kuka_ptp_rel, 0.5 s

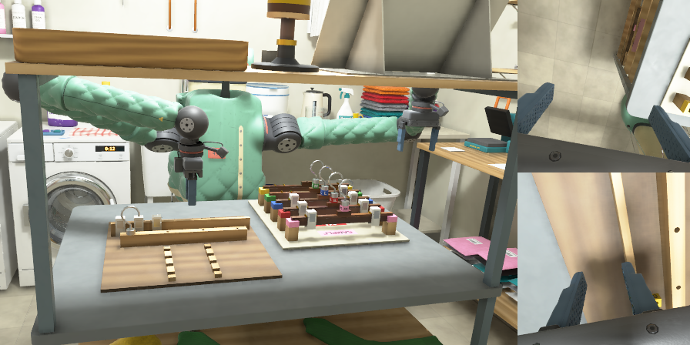R joints 125 50 -115 122 110 -81 -24, 626 -195 94, -1 0 -100, 100 0 -1, 42. L joints 145 88 -116 119 106 -114 34, 516 564 208, 0 0 -100, 0 -100 0, 110. Torso joints 482. Base. Camera 1830 -345 500, -93 26 -26, 26 97 5

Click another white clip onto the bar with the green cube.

R: PTP_REL {A1 -1.03, A2 6.37, A3 -2.58, A4 -3.90, A5 -3.36, A6 -1.73, A7 -9.36}
L: PTP_REL {A1 -0.05, A2 0.08, A3 -0.05, A4 -0.06, A5 -0.09, A6 0.05, A7 -0.14}
